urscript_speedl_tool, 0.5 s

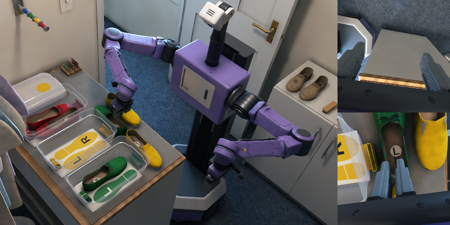R -99 1275 1189, -18 97 18, 70 0 71, 12. L 319 1224 809, 0 100 0, -71 0 -70, 94. Base. Camera 2204, 8 72 69, 99 -11 0

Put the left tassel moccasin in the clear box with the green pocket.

speedl(in_tool([0.017, 0.006, 0.083, 0.01, -0.01, -0.01]), a=5) # right
rq_move(221) # right
speedl(in_tool([0.000, 0.000, 0.000, 0.00, 0.00, 0.00]), a=5) # left
rq_move(0) # left
set_base([0.000, 0.000, 0.000])
